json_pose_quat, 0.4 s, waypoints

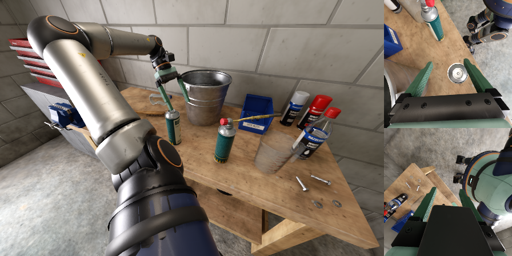R 294 -23 1287, 1 -3 -100, -100 -3 -1, 58. L 196 542 1104, 24 -48 -84, -92 -38 -4, 80. Camera 71 80 1361, 28 72 -63, 93 -36 0
{"right": {"position": [0.294, -0.023, 1.287], "rotation": [0.008, 0.719, -0.695, 0.013], "gripper": 0.058}, "left": {"position": [0.196, 0.542, 1.104], "rotation": [0.138, 0.794, -0.539, 0.244], "gripper": 0.080}}

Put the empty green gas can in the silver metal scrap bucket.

{"left": {"position": [0.160, 0.581, 1.087], "rotation": [0.146, 0.769, -0.595, 0.183]}}
